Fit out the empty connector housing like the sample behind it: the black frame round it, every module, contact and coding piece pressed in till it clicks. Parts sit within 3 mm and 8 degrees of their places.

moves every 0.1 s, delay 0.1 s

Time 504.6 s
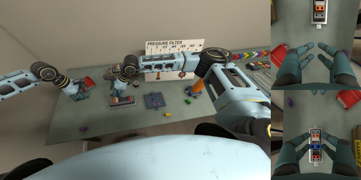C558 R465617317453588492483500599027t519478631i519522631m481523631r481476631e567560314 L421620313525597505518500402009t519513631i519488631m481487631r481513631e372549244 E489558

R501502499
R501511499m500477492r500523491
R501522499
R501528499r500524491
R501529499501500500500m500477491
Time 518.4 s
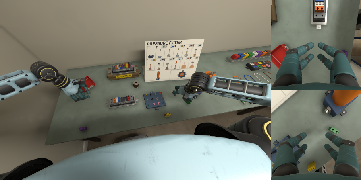C558 R574632321517595526584500446048t519468631i519532631m481532631r481468631e620552262 L421620313524597505518500402009t519513631i519488631m481487631r481513631e372549245 E489558

R546499494519531480500
R536503495515524482500
R525509497510517486500
R515512498506511491500
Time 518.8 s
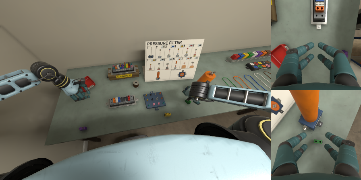C558 R590632320546582534559500420048t519468631i519532631m481532631r481468631e621552261 L421620313524597505518500402009t519513631i519488631m481487631r481513631e372549245 E489558

hold
hold
hold
hold
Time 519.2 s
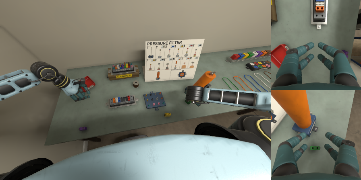C558 R594635319555577533551501414048t519468631i519532631m481532631r481468631e620554265 L421620313524597505518500402009t519513631i519488631m481487631r481513631e372549245 E489558

R500500499
hold
hold
R499500499
R499500499
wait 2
